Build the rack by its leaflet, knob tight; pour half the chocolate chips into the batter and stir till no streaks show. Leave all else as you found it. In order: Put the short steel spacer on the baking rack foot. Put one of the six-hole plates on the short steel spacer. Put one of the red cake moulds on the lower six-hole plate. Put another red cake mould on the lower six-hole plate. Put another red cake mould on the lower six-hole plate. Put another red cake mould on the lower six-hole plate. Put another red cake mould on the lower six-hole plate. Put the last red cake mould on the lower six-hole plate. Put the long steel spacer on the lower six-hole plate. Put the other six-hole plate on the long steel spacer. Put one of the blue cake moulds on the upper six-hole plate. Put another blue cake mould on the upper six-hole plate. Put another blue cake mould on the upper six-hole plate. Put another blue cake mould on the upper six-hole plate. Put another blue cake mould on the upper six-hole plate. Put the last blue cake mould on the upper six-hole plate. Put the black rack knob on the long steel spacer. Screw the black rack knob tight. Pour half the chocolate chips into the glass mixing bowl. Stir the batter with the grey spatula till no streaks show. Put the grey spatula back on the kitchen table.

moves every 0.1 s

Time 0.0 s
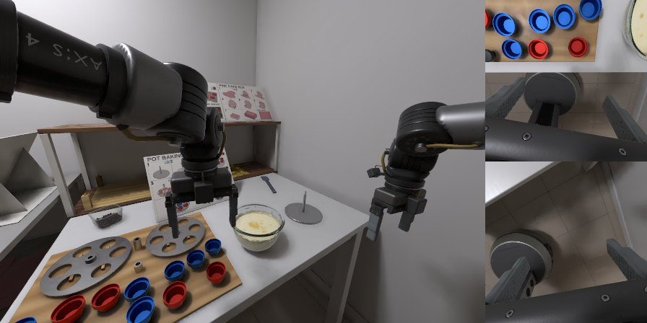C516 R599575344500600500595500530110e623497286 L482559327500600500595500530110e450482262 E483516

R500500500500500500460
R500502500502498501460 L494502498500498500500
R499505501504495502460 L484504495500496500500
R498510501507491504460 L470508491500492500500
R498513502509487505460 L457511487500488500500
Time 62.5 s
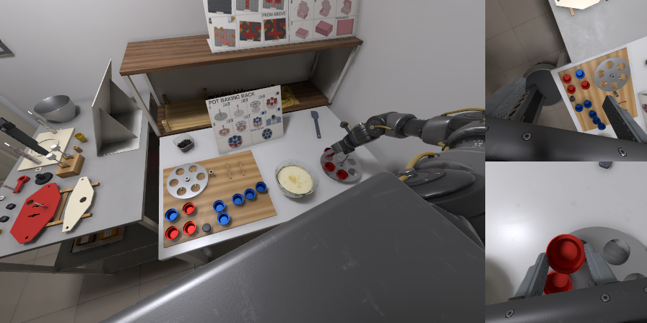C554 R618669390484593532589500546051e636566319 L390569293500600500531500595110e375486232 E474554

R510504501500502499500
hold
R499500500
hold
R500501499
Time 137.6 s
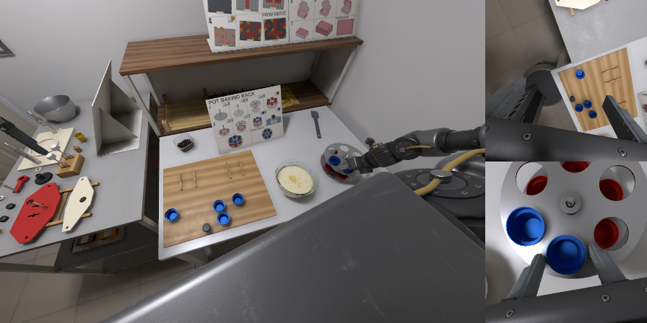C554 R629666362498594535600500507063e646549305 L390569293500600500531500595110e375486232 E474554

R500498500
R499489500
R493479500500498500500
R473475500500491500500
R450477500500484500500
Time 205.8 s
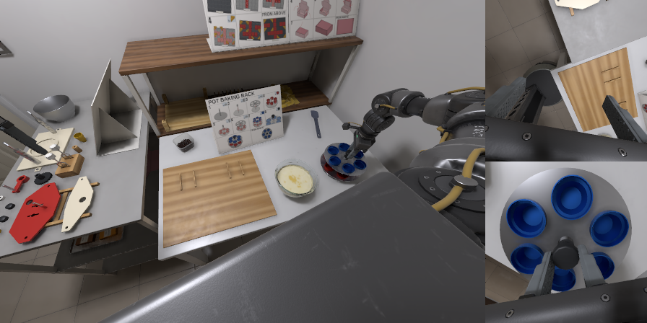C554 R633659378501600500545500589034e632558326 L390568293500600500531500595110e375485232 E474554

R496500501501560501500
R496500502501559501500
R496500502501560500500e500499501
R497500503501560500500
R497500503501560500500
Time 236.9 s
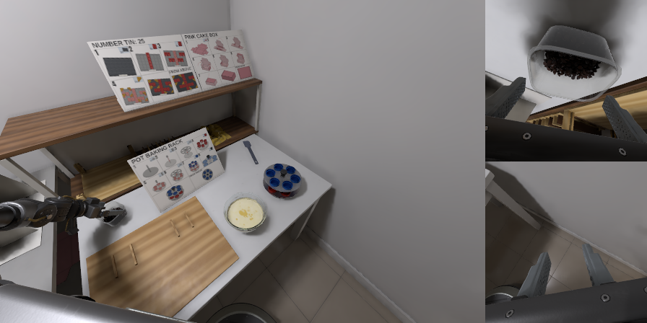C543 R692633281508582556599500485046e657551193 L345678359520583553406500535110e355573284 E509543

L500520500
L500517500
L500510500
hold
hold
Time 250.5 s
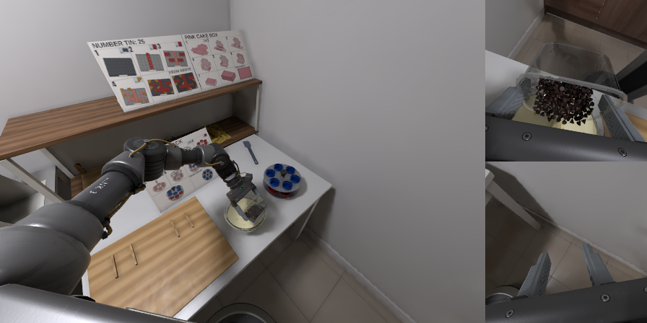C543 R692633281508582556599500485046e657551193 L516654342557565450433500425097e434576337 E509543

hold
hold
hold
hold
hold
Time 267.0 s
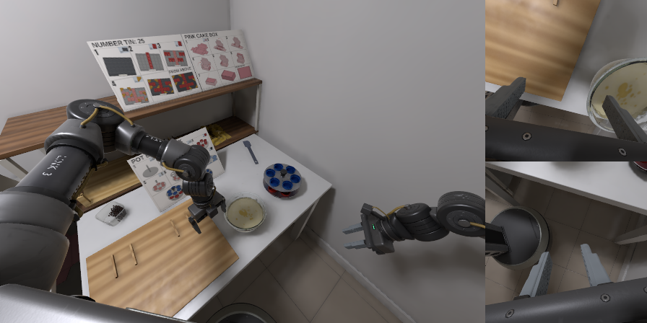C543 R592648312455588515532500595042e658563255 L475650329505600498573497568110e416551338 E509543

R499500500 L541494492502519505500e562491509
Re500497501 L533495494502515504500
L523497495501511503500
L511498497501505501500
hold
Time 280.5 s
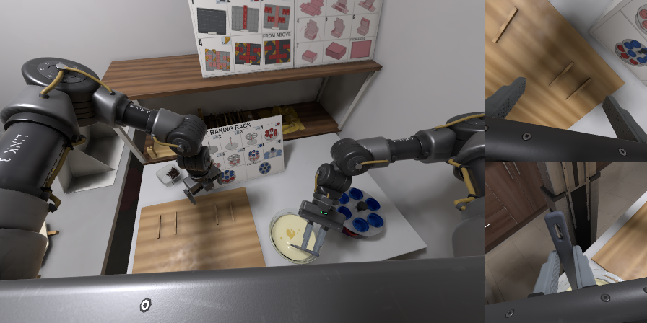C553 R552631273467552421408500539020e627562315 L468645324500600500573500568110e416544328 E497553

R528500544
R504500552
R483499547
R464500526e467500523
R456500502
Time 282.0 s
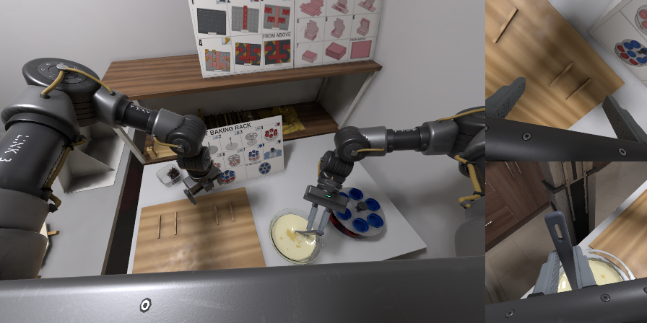C553 R555631286467552421408500539020e627558315 L468646324500600500573500568110e416545327 E497553

R464500526
R455500502
R459500474
R472499456
R495499449e512514490
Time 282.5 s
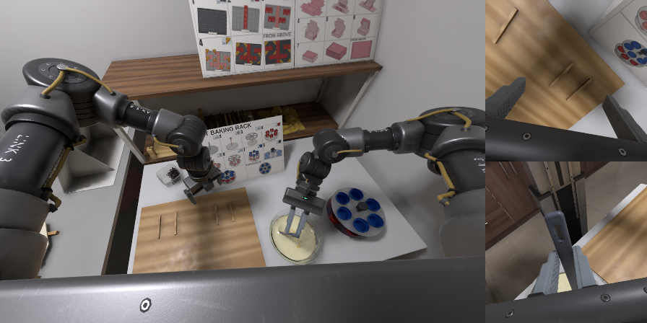C553 R539631280468553421408500538020e617564321 L468646324500600500573500568110e417545327 E497553

R516499454
R535499474
R545500497
R541500525
R529500543
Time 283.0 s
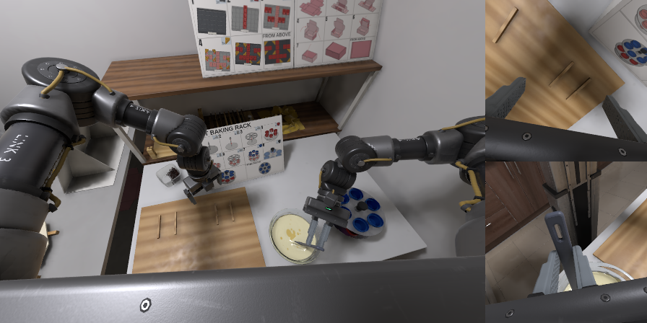C553 R555631277466552421408499539020e630562312 L468645324500600500573500568110e416544328 E497553

R505500551
R483500546e470492526
R463500526
R454500502
R459500474
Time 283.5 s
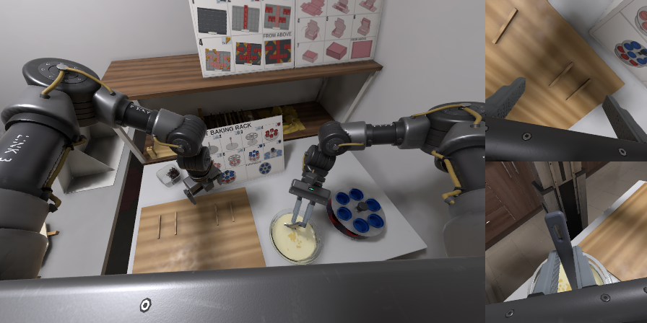C553 R543631289468552421408501538020e619561321 L468646324500600500573500568110e417544327 E497553

R472499456
R495499449
R516499454
R536499474e533495477
R545499498
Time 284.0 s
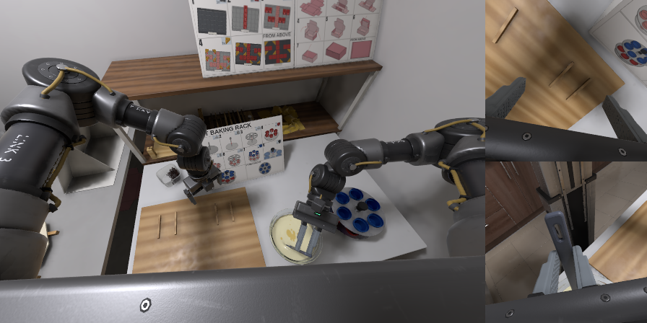C553 R547631271467552422408500539020e625567315 L468646324500600500573500568110e416545328 E497553

R541500525
R528500543
R505500551
R483500547
R464500526
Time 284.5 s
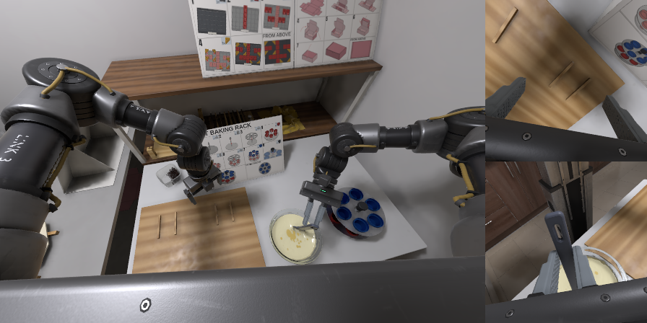C553 R552631290467552421408500539020e625560316 L468646324500600500573500568110e416544327 E497553

R455500502e472509518
R459500474e484515508
R472499456e496519499
R495499449e512516489
R516499454
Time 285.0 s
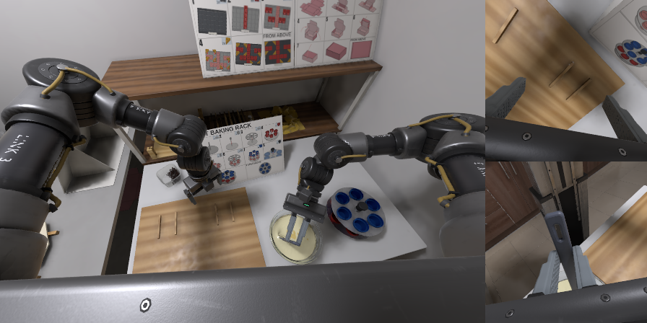C553 R540631275468553422408500538020e619567320 L468646324500600500573500568110e417544327 E497553

R535499475
R544499498
R541500525
R529500543
R505500551
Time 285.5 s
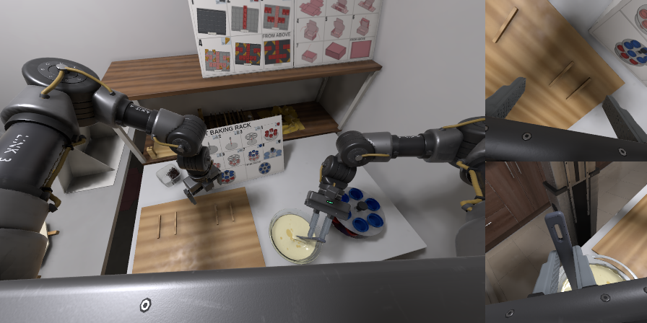C553 R556631282466552421408500539020e630562312 L468646324500600500573500568110e416544328 E497553

R483500546e470492526
R463500525e466500526
R456500505
R468500494
R486500496
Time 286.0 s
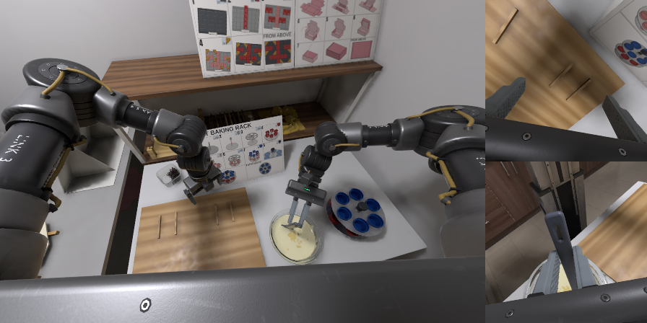C553 R542631290468552421408500538020e617563321 L468646324500600500573500568110e417545327 E497553

hold
hold
hold
hold
hold
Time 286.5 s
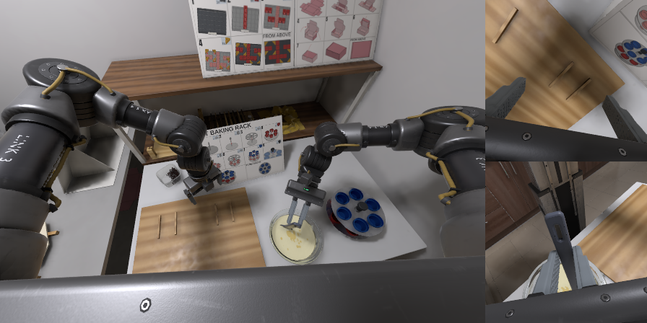C553 R542631290467552421408500539020e617564321 L468646324500600500573500568110e417545327 E497553

R491499479
R486499459
R497499447
R516499454
R535499474
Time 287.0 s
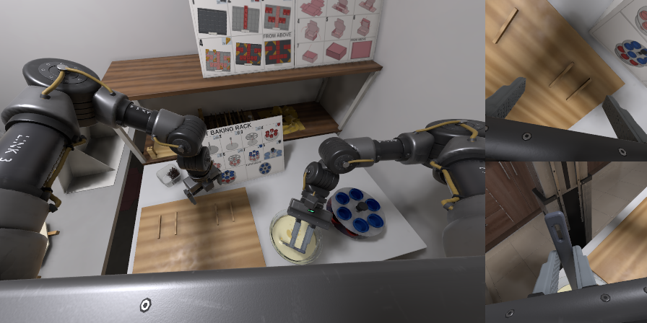C553 R543631272467553422408500539020e622569317 L468646324500600500573500568110e417545328 E497553

R545500498
R541500526e519480489
R528500544e502480503
R504500552e482485519
R483500546
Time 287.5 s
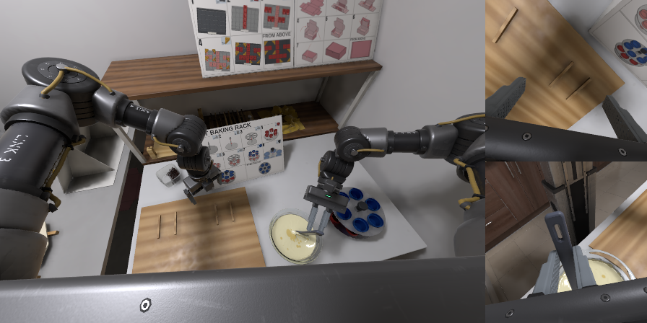C553 R555631286467552421408500539020e628562313 L468646324500600500573500568110e416544327 E497553

R464500526
R455500502
R459500474
R472499456
R495499450
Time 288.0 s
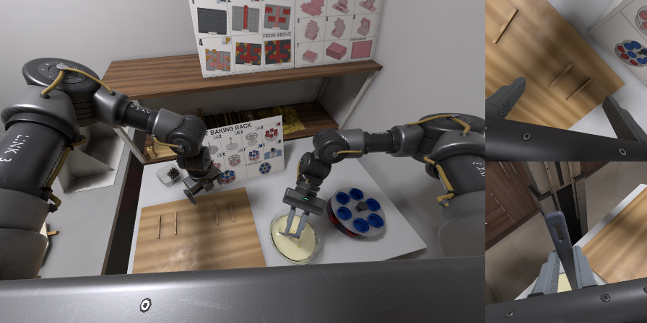C553 R539631280468553421408500538020e618567320 L468646324500600500573500568110e417544327 E497553

R516499455
R535499475e533496476
R545499497e532485478
R541500525e519479489
R528500543
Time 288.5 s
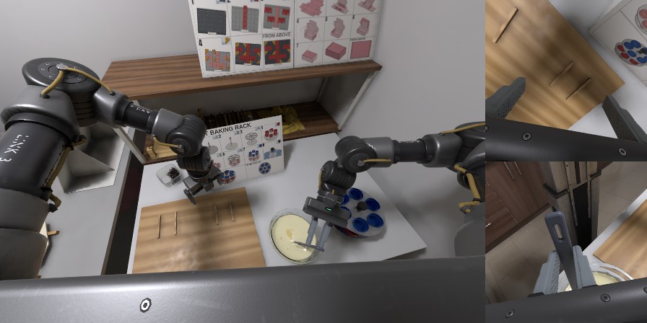C553 R555631277466552421408499539020e630565311 L468646324500600500573500568110e416545328 E497553

R505500551
R483500547
R463500526
R455500502
R460500474
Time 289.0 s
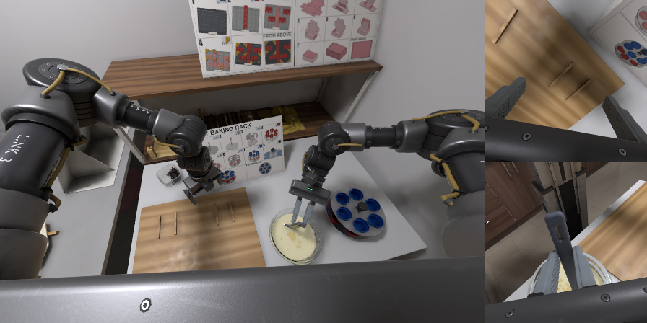C553 R543631289468552421408500538020e620564319 L468646324500600500573500568110e417545327 E497553

R472499456
R495499449e513514488
R516499455
R536499475
R544499498
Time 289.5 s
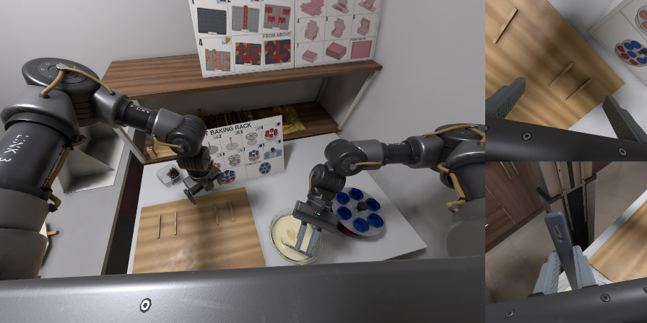C553 R547631271467552422408500539020e626569314 L468646324500600500573500568110e417544328 E497553

R541500525
R528500543
R505500551
R483500546
R464500526e466501527
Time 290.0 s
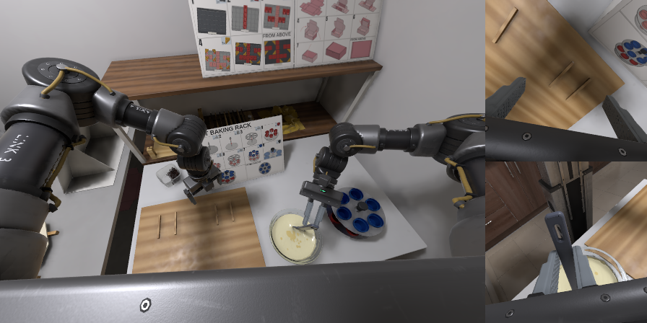C553 R552631290467552421408500539020e626564315 L468646324500600500573500568110e416544327 E497553

R455499503
R459500474
R471499456
R495499448
R516499454
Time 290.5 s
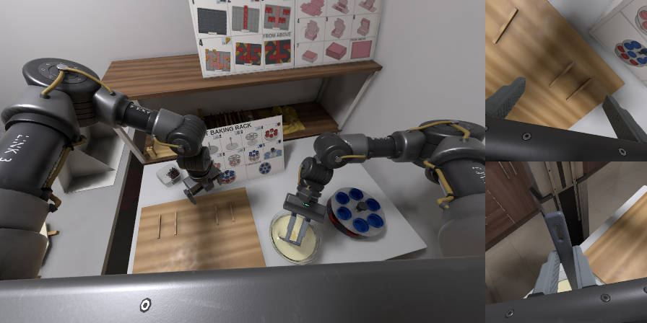C553 R540631275468553422408500538020e619570318 L468646324500600500573500568110e417545327 E497553

R536500474
R545500498
R541499525e519479490
R528500544
R505500552
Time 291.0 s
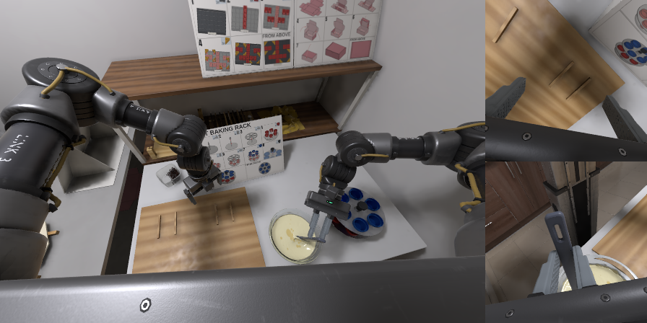C553 R556631282466552421408500539020e630565311 L468646324500600500573500568110e416544328 E497553

R483500546
R464500525
R455500502
R458500474
R471499456
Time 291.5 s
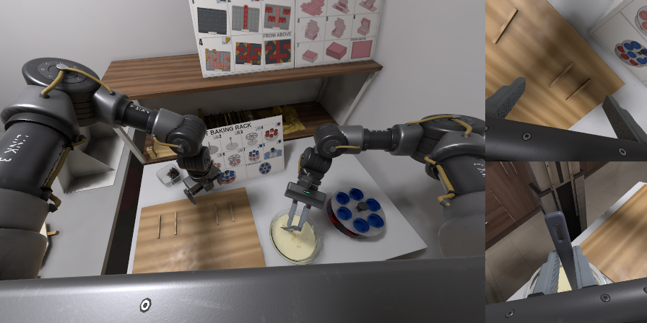C553 R540631285468553421407500538020e618568320 L468646324500600500573500568110e417544327 E497553

R495499449e513515487
R517499454e525506480
R536499474e533495476
R545500497e532488477
R541499526e520481488
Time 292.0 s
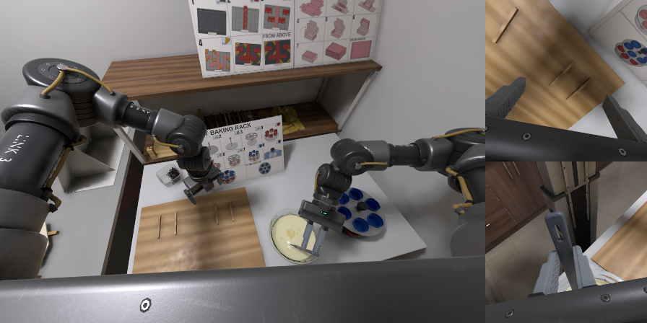C553 R552631273467552421408499539020e629570311 L468646324500600500573500568110e416545328 E497553

R528500544e503481502
R505500551
R484500546
R464499526
R455500502
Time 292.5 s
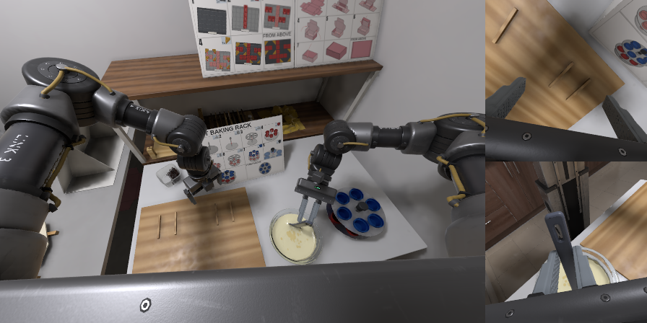C553 R548631290468552421408500538020e623565317 L468646324500600500573500568110e417544327 E497553

R459500474
R471499456
R494499449
R516499454e525506480
R536500474
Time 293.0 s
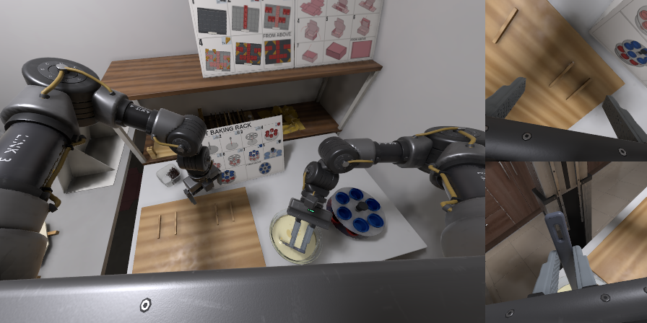C553 R543631272467553422408500539020e623572316 L468646324500600500573500568110e417544327 E497553

R545500498
R541500525
R528500543
R505500551
R483500546
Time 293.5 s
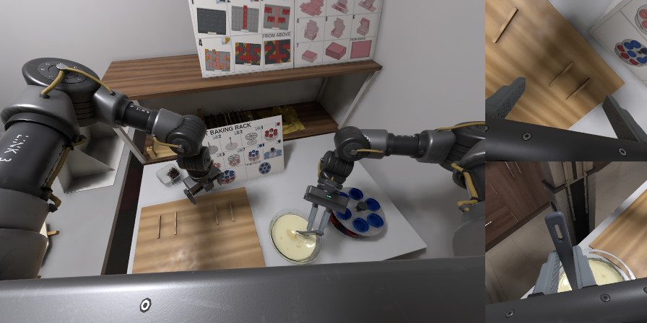C553 R555631286467552421408500539020e629566312 L468646324500600500573500568110e416544327 E497553

R463499526
R456499505
R468499495
R486500496
hold
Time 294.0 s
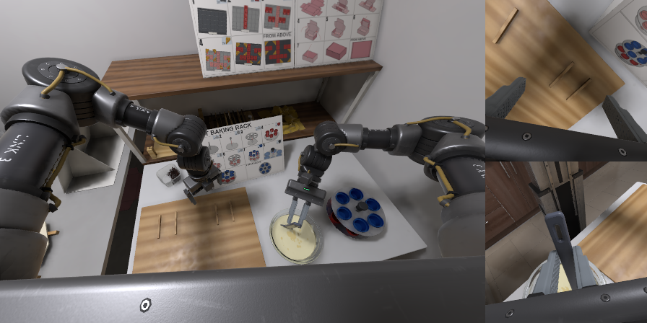C553 R542631290467552421408500538020e618569320 L468646324500600500573500568110e417544328 E497553

hold
hold
hold
hold
hold
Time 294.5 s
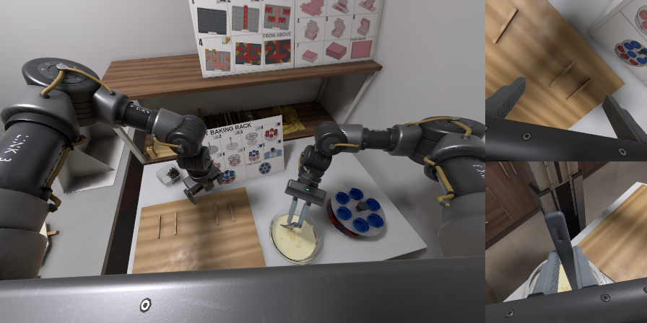C553 R542631290467552421408500539020e618569320 L468646324500600500573500568110e417544327 E497553

hold
hold
R491500479e501505498
R485500459
R496499447
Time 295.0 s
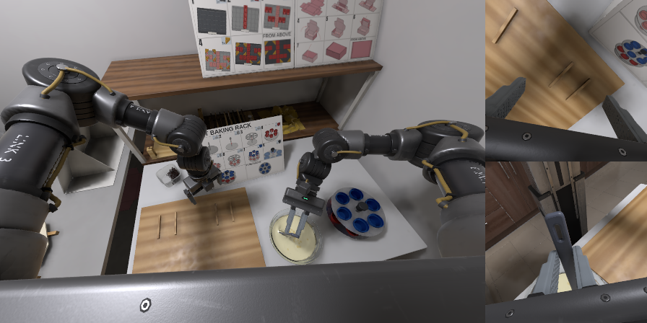C553 R539631280468553421408500538020e618571319 L468646324500600500573500568110e417544327 E497553

R515498454
R536499474
R546500498
R541500526
R528500544
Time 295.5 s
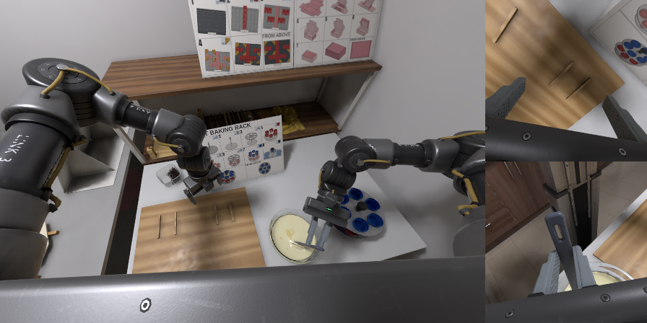C553 R555631277466552421408499539020e631570309 L468646324500600500573500568110e416545328 E497553

R504500551e482485521
R483500546
R463500526
R455500502
R459500474
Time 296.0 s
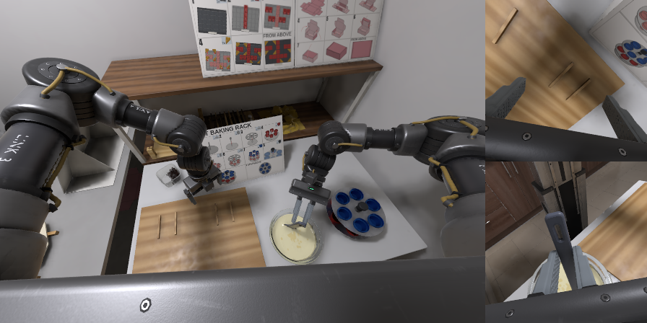C553 R543631289468552421408500538020e620568318 L468646324500600500573500568110e417544327 E497553

R472500456
R495499449
R516499454
R535499475
R545500498
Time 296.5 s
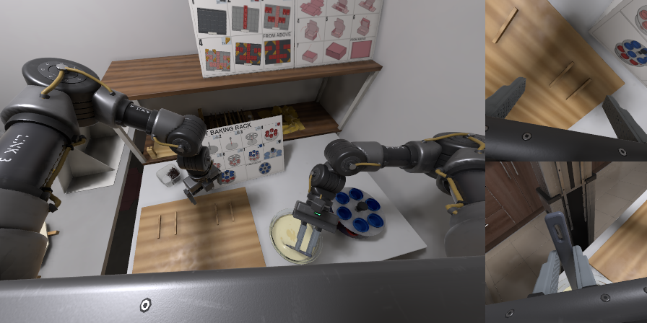C553 R547631271467552422408499539020e626574312 L468646324500600500573500568110e416544328 E497553

R541500525e519479490
R528500543
R505499551
R483500546e470486529
R464500526e465494530
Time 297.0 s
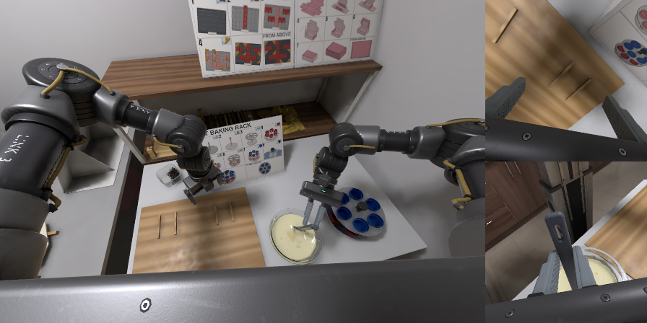C553 R552631290467552421408500539020e626566314 L468646324500600500573500568110e416544327 E497553

R455500503e470504521
R459500474e484517507
R472499456e497520497
R495499449e513517487
R516499454e526508479
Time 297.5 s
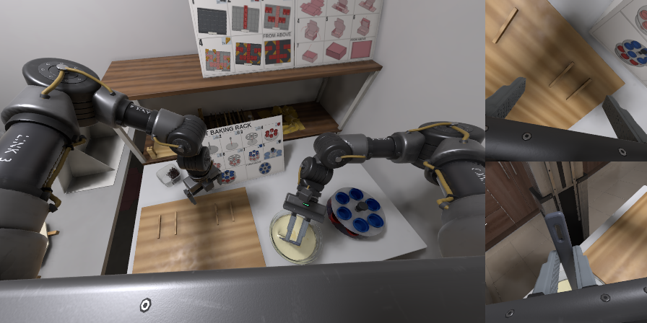C553 R540631275468553422408500538020e619571318 L468646324500600500573500568110e417544327 E497553

R535499474
R545500497
R541500525
R529500544
R505500551
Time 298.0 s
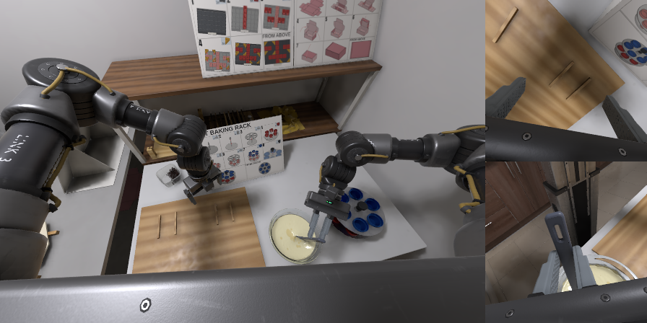C553 R556631282466552421408500539020e631567310 L468646324500600500573500568110e416545328 E497553

R483500546
R463500526
R455499502
R459500474e484516507
R472499456e496518498
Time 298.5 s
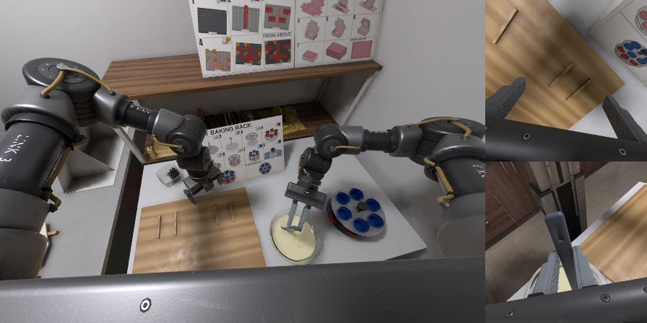C553 R540631285468553421408500538020e619569319 L468646324500600500573500568110e417545327 E497553

R495499449e513514487
R516499455
R535500475
R545500498
R541500525
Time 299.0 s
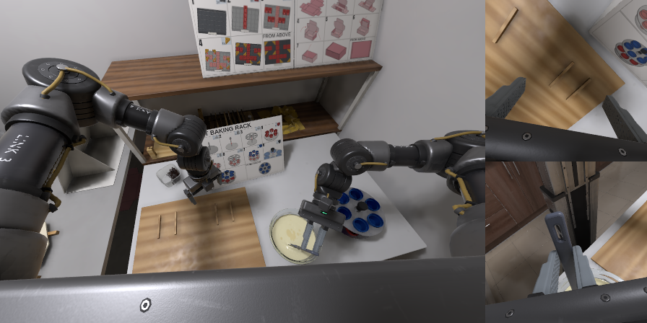C553 R552631273466552422408499539020e629571311 L468646324500600500573500568110e416545328 E497553

R528500543
R505500551
R483500546
R464500526
R455499502e471508520
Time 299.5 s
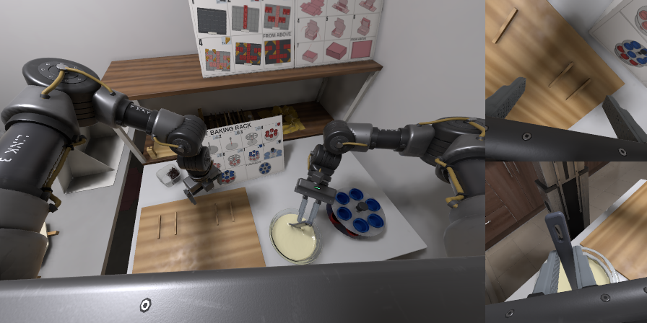C553 R548631291467552421408500538020e623567316 L468646324500600500573500568110e417544327 E497553

R459499473
R471499455
R495499449
R516499455
R536500475
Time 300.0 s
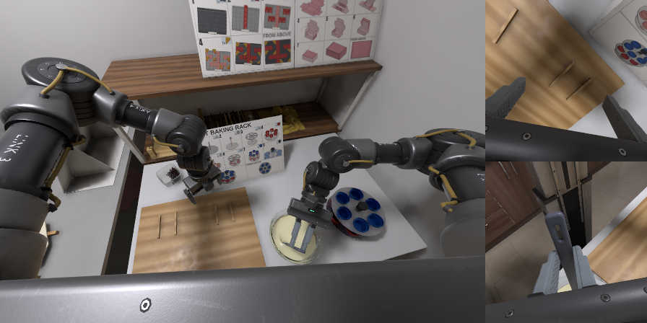C553 R543631272467553422408500539020e623574315 L468646324500600500573500568110e417544327 E497553

R544500498
R541500525
R528500543e502480504
R505500551e482484521
R483500546e469484530
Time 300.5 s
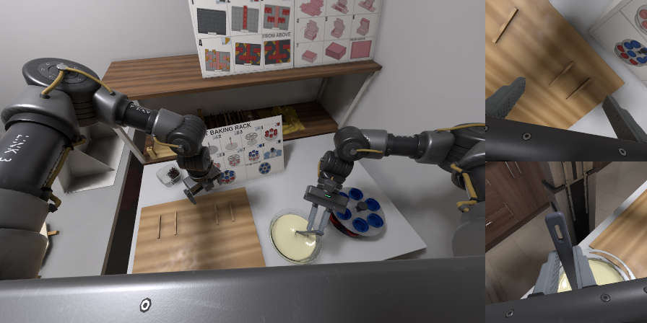C553 R555631286467552421408500539020e629567311 L468646324500600500573500568110e416545328 E497553

R463500526e465495529
R455499502e470505522
R459500474
R472499455
R495499449
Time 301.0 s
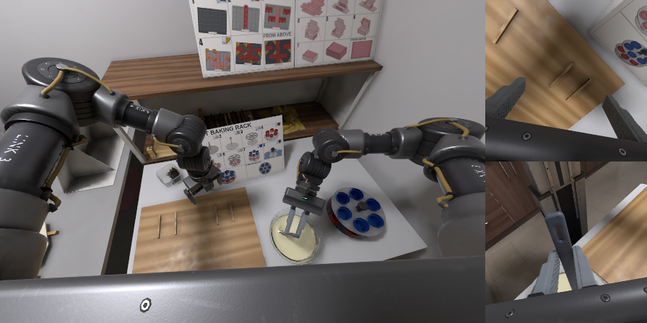C553 R539631280468553421408500538020e618570319 L468646324500600500573500568110e417544327 E497553

R516499454
R535499475
R545500498
R542500525
R529500543e502481504
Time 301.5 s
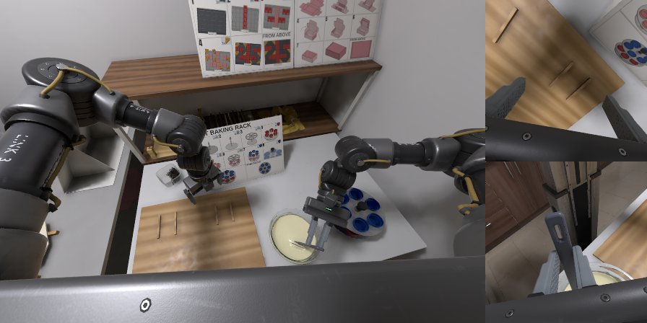C553 R555631277466552421408499539020e631569310 L468645324500600500573500568110e416544328 E497553

R505500551e483484519
R483500547
R463500526
R456499505
R468500494
